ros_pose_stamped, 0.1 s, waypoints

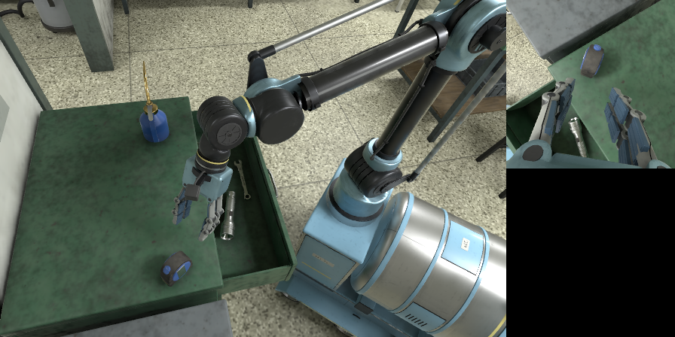R 561 512 283, 2 40 -92, 100 -1 2, 58. Camera 318 756 945, 26 -54 -80, -85 -52 8
pose: {position: {x: 0.5610, y: 0.5124, z: 0.2834}, orientation: {x: -0.694, y: -0.690, z: -0.150, w: 0.137}}
gripper: {position: 0.0582}

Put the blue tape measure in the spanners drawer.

pose: {position: {x: 0.5571, y: 0.5370, z: 0.2918}, orientation: {x: -0.705, y: -0.678, z: -0.155, w: 0.142}}
